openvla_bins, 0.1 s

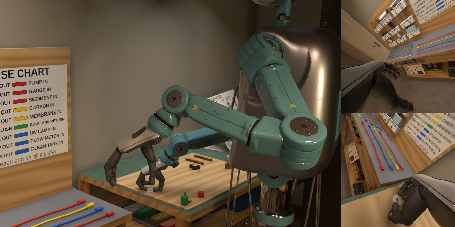R -80 303 1707, -3 98 21, -98 -7 16, 12, tips 17 27 106, 18 63 107, 6 43 70. L -91 159 1062, -3 98 20, 100 2 8, 77, tips 15 -1 124, 24 -93 126, 7 -93 126. Base. Camera 658, 3 -98 -21

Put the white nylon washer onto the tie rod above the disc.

128 128 128 128 128 128 23 128 128 128 128 128 128 128 128 126 128 128 128 128 128 128 204 128 128 128 128 128 128 128 128 128 128 128 128
